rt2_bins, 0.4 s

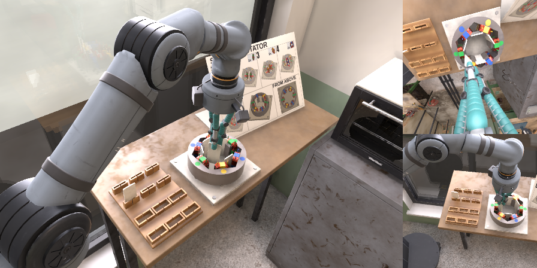R 670 -88 155, 0 1 -100, 98 22 0, 7. Base. Camera 125 -336 727, 65 35 -67, 52 -85 6

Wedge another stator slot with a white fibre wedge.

0 130 128 125 128 128 128 254 128 128 128
